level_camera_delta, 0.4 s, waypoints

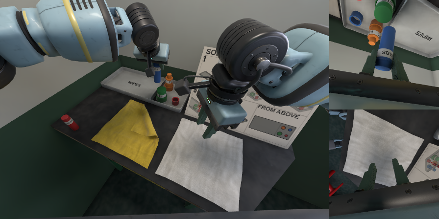R 110 285 183, -6 100 -1, -18 0 98, 36. L -30 258 466, 13 82 56, -97 0 22, 30. Base. Camera 432, 0 75 66, 100 0 0

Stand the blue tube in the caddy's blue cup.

L597515522500542499491
